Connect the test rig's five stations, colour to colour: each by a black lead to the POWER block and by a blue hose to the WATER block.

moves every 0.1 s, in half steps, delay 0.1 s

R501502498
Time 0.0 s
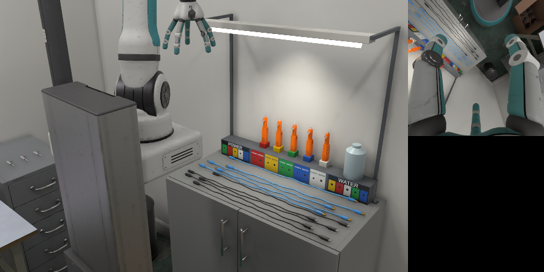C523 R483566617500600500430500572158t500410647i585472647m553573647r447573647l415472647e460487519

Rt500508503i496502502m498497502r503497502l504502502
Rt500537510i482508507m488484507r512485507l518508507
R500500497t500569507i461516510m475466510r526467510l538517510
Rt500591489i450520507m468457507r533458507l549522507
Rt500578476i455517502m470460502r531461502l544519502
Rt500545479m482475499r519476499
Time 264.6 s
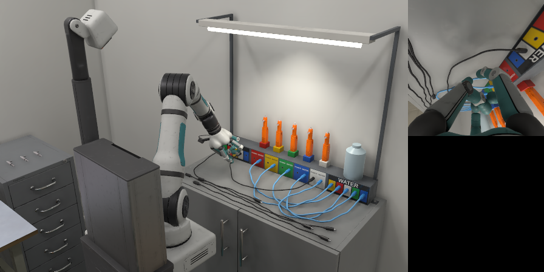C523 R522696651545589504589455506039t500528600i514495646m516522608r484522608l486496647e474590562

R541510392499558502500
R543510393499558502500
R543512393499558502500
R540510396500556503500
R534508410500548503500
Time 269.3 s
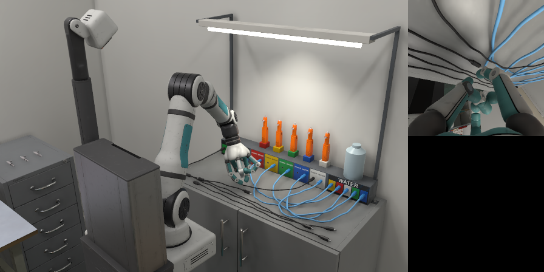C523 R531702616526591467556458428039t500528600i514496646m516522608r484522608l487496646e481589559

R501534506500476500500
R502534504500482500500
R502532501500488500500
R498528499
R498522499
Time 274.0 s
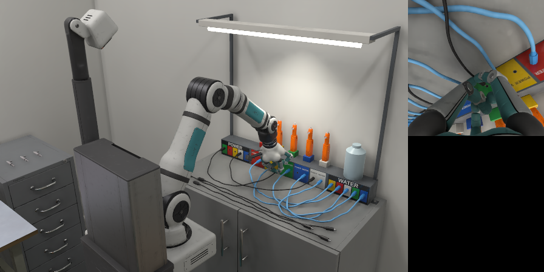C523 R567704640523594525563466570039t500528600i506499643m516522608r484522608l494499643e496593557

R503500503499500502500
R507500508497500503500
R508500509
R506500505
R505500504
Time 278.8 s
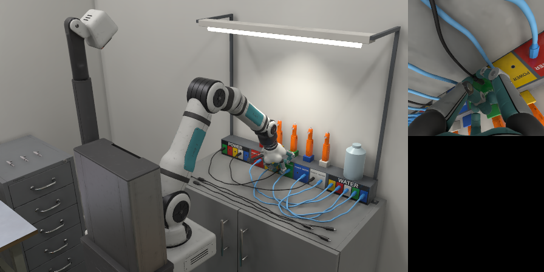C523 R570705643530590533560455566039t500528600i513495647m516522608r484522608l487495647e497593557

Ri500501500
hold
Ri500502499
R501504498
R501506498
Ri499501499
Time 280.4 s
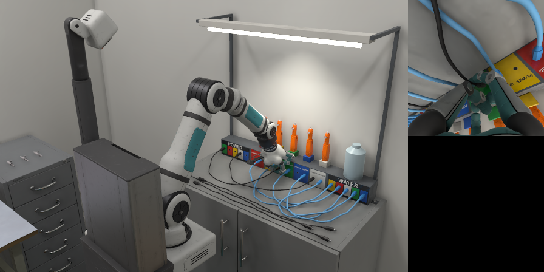C523 R570706643530589533560455566039t500528600i504498643m516522608r484522608l495500641e497594557

Ri485506487l517504485
Ri486505488l516503486
Ri486504488
Rl516503487
Ri485505487
Ri485505487
Ri485505486l515504488
Ri508498505l492496506
hold
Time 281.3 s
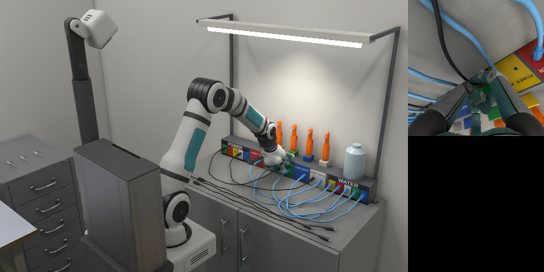C523 R570706643530589533560455566039t500528600i505498642m516522608r484522608l495500640e497594557

Ri509498505l491496506
Ri510499505l487497507
Ri504500502l491499504
Ri500501500l496500502
Ri498500499l499501500
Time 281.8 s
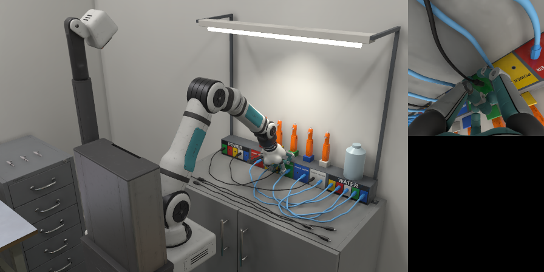C523 R570706644531589534560455566039t500528600i516495648m516522608r484522608l487495647e497594557

hold
Rl498501500
hold
hold
Ri503499499l493499501
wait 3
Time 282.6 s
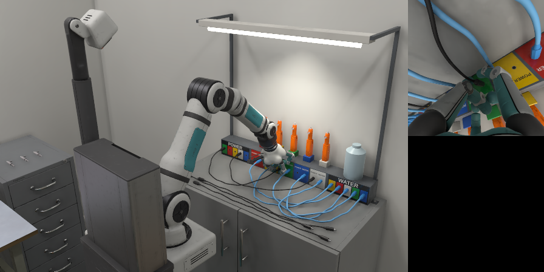C523 R570706644531589534560455566039t500528600i515495646m516522608r484522608l489495644e497594557

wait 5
R500496497
R500492497
hold
R501498498
hold
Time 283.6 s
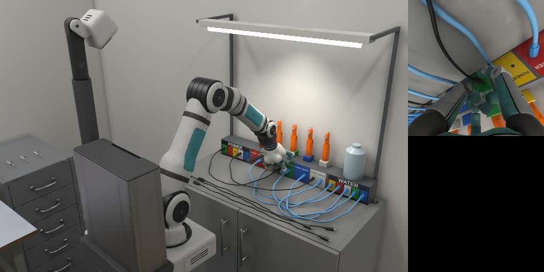C523 R570704643531589534560455566039t500528600i517494646m516522608r484522608l485495646e496593557

hold
R501498498
R504496498
hold
hold
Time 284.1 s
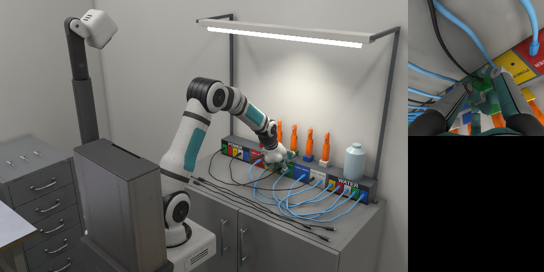C523 R571704643531589534560455566039t500528600i517494646m516522608r484522608l483494646e496593557

R498500499
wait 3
Ri497501501l504501500
hold
Rl503501500
hold
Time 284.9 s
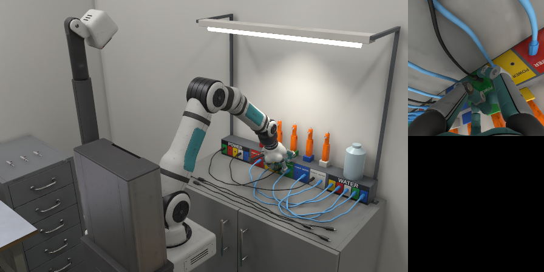C523 R571704643531589534560455566039t500528600i516495647m516522608r484522608l485495647e496593557

Ri497501499
Ri496502498
Ri495503497
hold
hold
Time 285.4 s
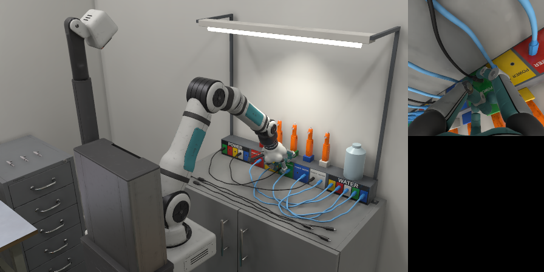C523 R571704643531589534560455566039t500528600i513496647m516522608r484522608l486495646e496593557

Rl501501500
Ri498500499
R501502498i499499499l502501500
Ri500499500l503500500
Ri501499500
Ri501499501l503500499
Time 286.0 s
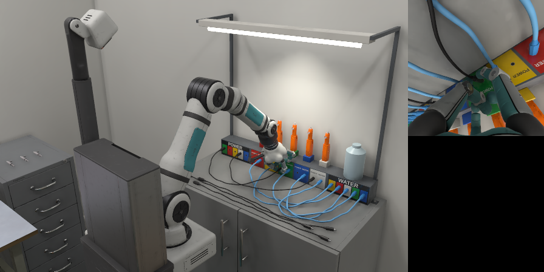C523 R571704643531589534560455566039t500528600i513496646m516522608r484522608l487496647e496593557

Ri489503497l511503496
Ri478507485l522507485
hold
hold
R500500500i481503487l520503486
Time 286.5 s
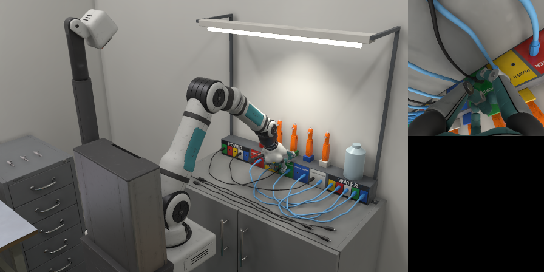C523 R571704643530589533560455566039t500528600i512498646m516522608r484522608l489498646e496593557

hold
Rl520502487
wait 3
R499504502503500500500
R499508504504500498500
R502506507504500495500
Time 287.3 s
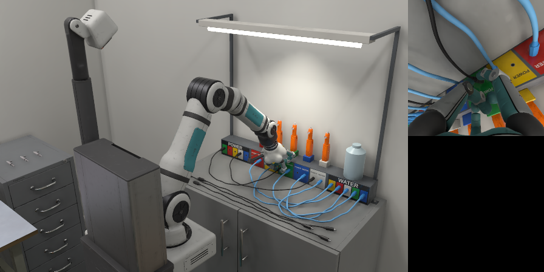C523 R571704643531589534560454566039t500528600i512498645m516522608r484522608l489498646e496593557

R507500508505500494500
R508496509507500495500
R511496512507500495500
R513496513507500495500i480506487l519508487
R514496514507500495500i480508486l519510486
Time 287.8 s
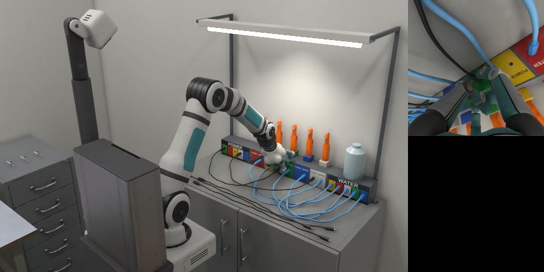C523 R571704645534586538558449564039t500528600i513494646m516521608r484522608l490492646e496593557

Rl519511486
Ri481505488l519509486
Ri481504488
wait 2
R503504500
R499506494
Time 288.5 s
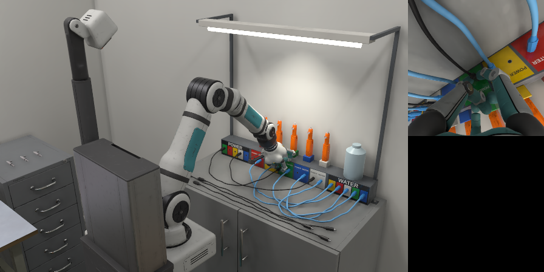C523 R572704646535585539557447563039t500528600i512498645m516522608r484522608l490495646e496593557

R495508491
R493508489
R493506492
R497504495i482498489l520502487
Rl520501487
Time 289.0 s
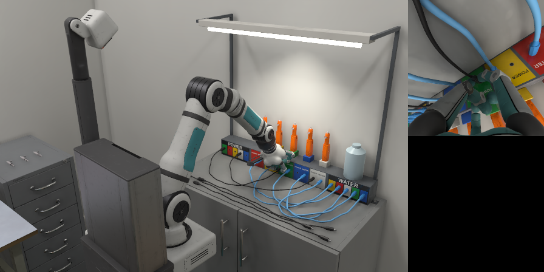C523 R571705645536584540556446563039t500528600i512502644m516522608r484522608l489500645e496593556

R498502496500500500500
Ri499498497l502499497
Ri511496500l489497500
Ri511496500
Ri511496499l489497500
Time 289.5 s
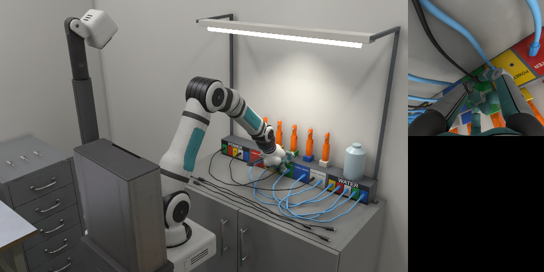C523 R571705645536584540556446563039t500528600i516500643m516522608r484522608l487500643e496593556

Ri511496499l488496500
Ri512496499l486494502
Ri507498502l484493506
R500504497i502500504l489494507
Ri492502502l497496505
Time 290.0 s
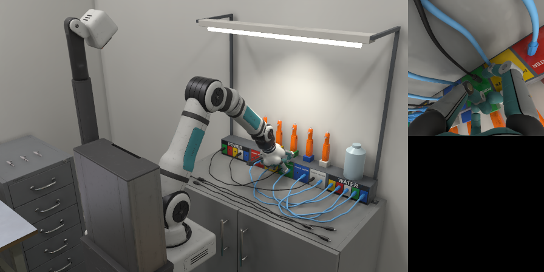C523 R571704645536584540556446563039t500528600i525497641m516522608r484522608l479497642e495592556

Ri489504501l504497503
Ri489503500l508499502
Ri498501500l509499501
Ri504499500l506499502
Ri506498500l501499501
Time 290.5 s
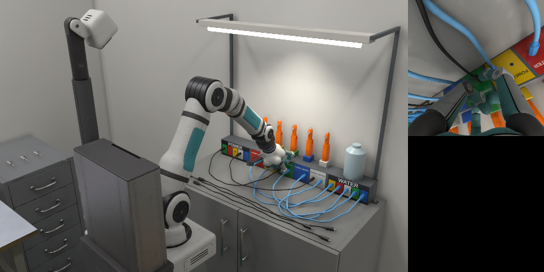C523 R571705644536585540556447563039t500528600i516501643m516522608r484522608l486497646e495592556

R498502499497500503500l495500500
R497500497495500506500l488500500
R497498497495500506500i501498501l491499499
R498496496493500505500i499497503l496497501
R497502495493500505500l499495502
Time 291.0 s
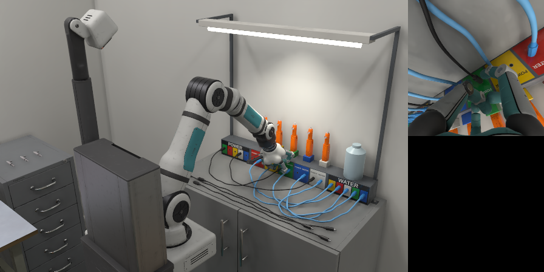C523 R570704644533587536558451565039t500528600i520498644m516522608r484522608l481498644e496593556

R497506495496500505500l501494503
Rl502495502
Rl502497501
Ri500499500l501499500
Ri499499500
Ri499498501l500498500
R496504499
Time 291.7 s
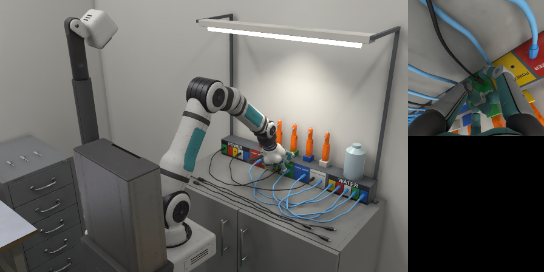C523 R570705643531589534559454566039t500528600i519496646m516522608r484522608l482497646e496593557

R494506498
Ri499499500
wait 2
Ri496500500l505498500
hold
Rl504498500
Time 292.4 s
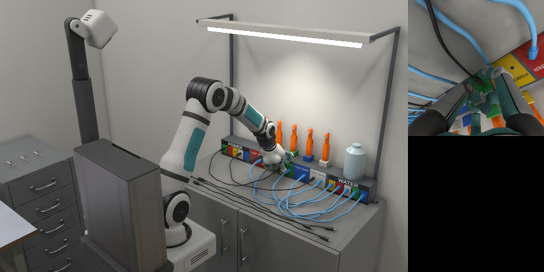C523 R569705643531589534559454566039t500528600i517496646m516522608r484522608l482497647e496593557

hold
hold
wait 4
R500500500
R502500501
hold
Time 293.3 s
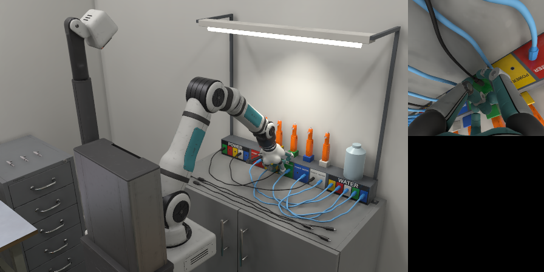C523 R569705643531589534559454566039t500528600i513496646m516522608r484522608l486497647e496593557

R501500498
hold
hold
Ri489503496l510503497
Ri478507485l522507485
Ri478507484l522507484
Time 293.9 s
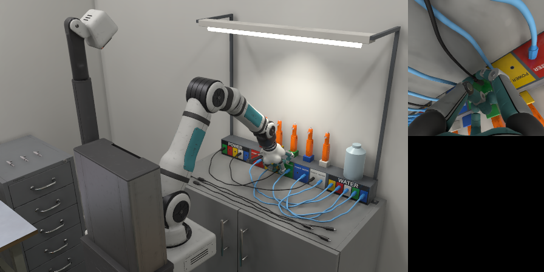C523 R569705643530589534560454566039t500528600i509498645m516522608r484522608l490497646e496593557

Ri478506484l522507484
Ri478504483l522505483
Ri478502483
hold
Ri478502484
